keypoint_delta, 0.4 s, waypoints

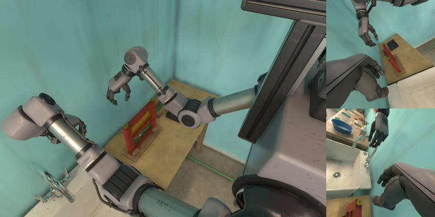R -186 577 621, 0 100 0, -91 0 -40, 34, tips 15 22 124, 23 71 125, 5 71 125, -11 40 66, -27 37 60. L -318 579 411, 0 100 0, -37 0 -93, 34, tips 15 -22 124, 23 -71 125, 5 -71 125, -11 -40 66, -27 -37 60. Base. Camera 1828, 1 71 70, 100 -1 0

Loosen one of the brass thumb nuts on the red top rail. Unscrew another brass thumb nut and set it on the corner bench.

R500500500496500498504500502t500499500i500500500m500499500r500500501l500500500 L500500500499500496502500505t500500500i500500500m500500500r500500501l500500500 B501471498
